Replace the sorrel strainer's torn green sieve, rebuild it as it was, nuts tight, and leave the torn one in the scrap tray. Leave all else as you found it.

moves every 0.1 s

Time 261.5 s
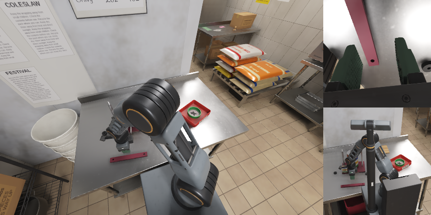C548 R451665320500600500484500599046e493547294 E482548

R500525481
R500516490
R500507496
R501502499
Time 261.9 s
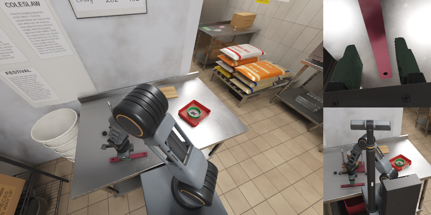C548 R451673314500600500484500599046e488550294 E482548

hold
hold
R500506500
R500512500
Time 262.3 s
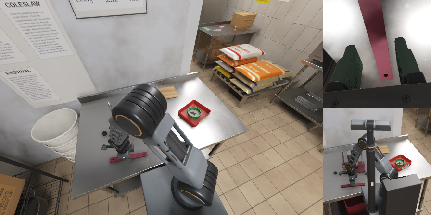C548 R451675314500600500484500599046e487551294 E482548

R500518501
R500520501
R500518500
R500513500
